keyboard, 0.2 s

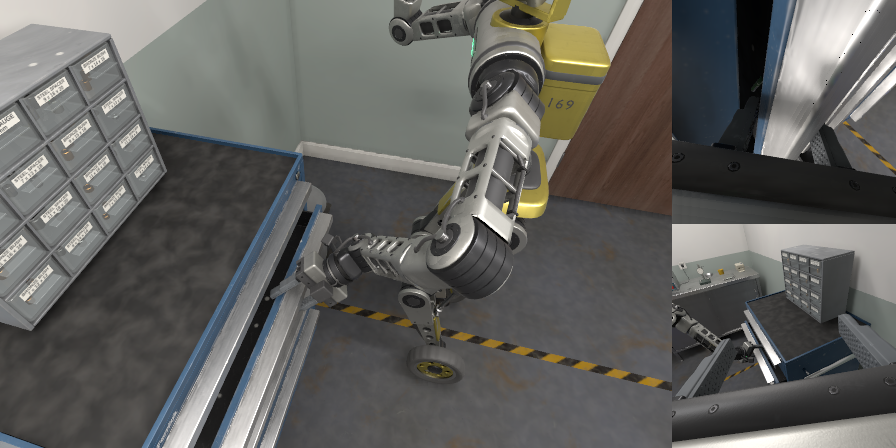R 72 236 975, -63 16 -76, -77 -10 62, 110. L -108 734 445, -80 57 -17, 59 79 -16, 51. Camera 793, 0 74 67, 100 0 0

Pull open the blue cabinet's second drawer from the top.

L> d19 s4 x10
